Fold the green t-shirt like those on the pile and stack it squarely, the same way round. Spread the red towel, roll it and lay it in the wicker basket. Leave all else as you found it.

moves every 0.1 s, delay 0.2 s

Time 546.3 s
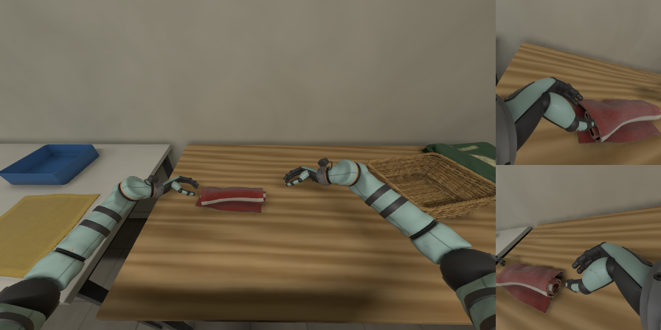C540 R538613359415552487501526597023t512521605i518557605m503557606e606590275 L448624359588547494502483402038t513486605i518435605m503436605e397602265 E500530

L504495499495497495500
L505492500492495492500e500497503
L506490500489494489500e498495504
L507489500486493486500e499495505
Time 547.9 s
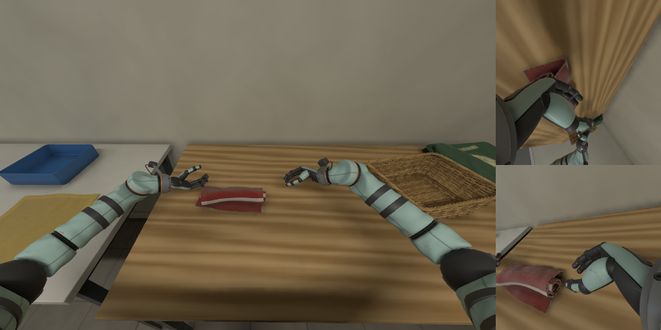C540 R538613359415552487501526597023t512521605i518557605m503557606e607590275 L458608366579469553465406496038t513486605i518435605m503436605e393593270 E500530

L500504498449484471500
L500505496447484471500
L501506494447484471500e497488505
L501506492447485471500
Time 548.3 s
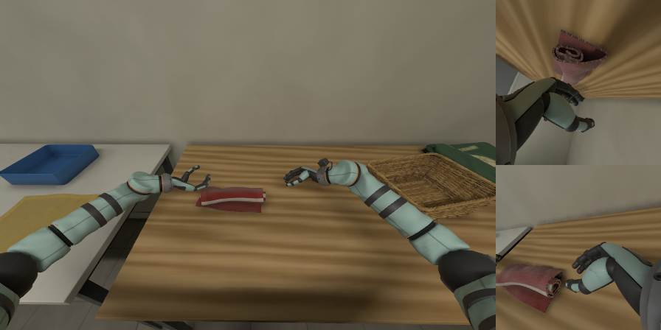C540 R538614359415552487501526597023t512521605i518557605m503557606e606591274 L457611367552494585425449542038t513486605i518435605m503436605e391588271 E500530

L500505491447485471500
L500503490448484472500
L500501489449484473500
L500500489450485473500
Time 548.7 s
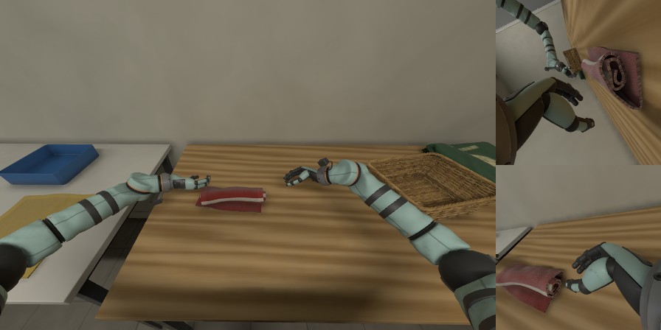C540 R538613359415552487501526597023t512521605i518557605m503557606e606591274 L457615364539545580408522532038t513486605i518435605m503436605e389583272 E500530

L500499490452485473500
L498497492455485474500
L498495494458485476500
L497495495460486477500
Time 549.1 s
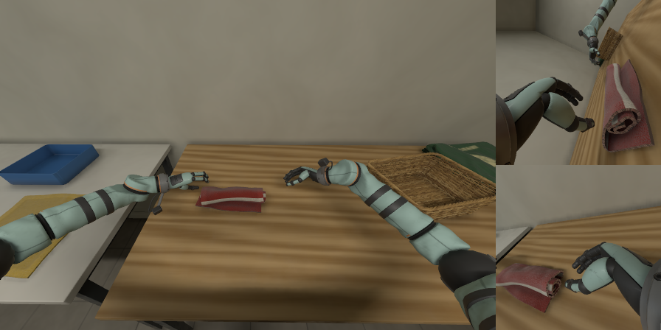C540 R538613359415552487501526597023t512521605i518557605m503557606e606591274 L457617358550575543426563477038t513486605i518435605m503436605e387577273 E500530

L497494496463487478500e499496501
L496494498467487480500
L495495499471488482500
L496495500474489484500
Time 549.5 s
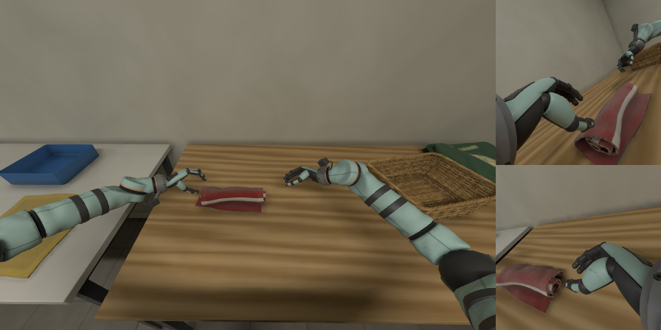C540 R538613359415552487501526597023t512521605i518557605m503557606e606591274 L456615356570570512458554427038t513486605i518435605m503436605e386573273 E500530

L496495501478490486500
L496495501483492488500
L496497500487494491500
L497497500490496493500e501501500
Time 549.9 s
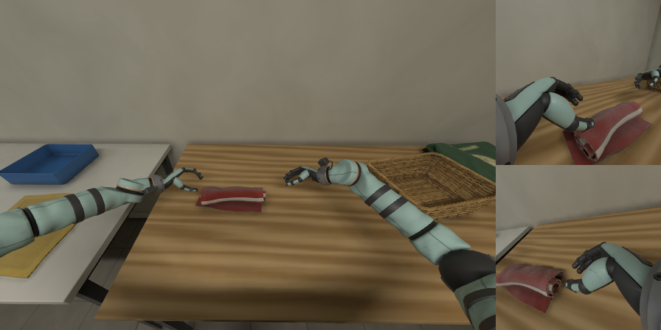C540 R538613359415552487501526597023t512521605i518557605m503557606e606591274 L454613356585553501482530406038t513486605i518435605m503436605e385570273 E500530

L499498499494497496500
hold
hold
L500498499500500500500
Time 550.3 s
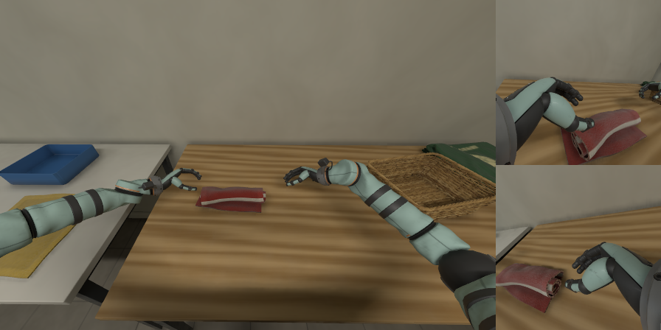C540 R538613359415552487501526597023t512521605i518557605m503557606e606591274 L454612356589545499490518402038t513486605i518435605m503436605e385570272 E500530

hold
R498497498498501502500
R495495498494503506500e498499503
R491492498490505510500e498497504
R489490497486507514500e498497504
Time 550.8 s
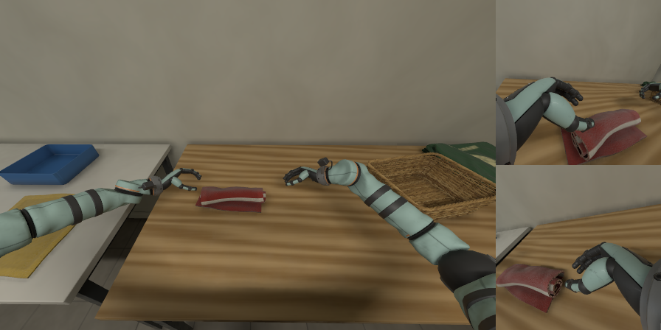C540 R537613359414549487502529596023t512521605i518557605m503557606e606591274 L453612356589545499490518402038t513486605i518435605m503436605e384570272 E500530

R487489497482509518500e498497504
R485487497477511520500e497496505
R484485498472512523500e497496505
R485486498468513525500e497495505
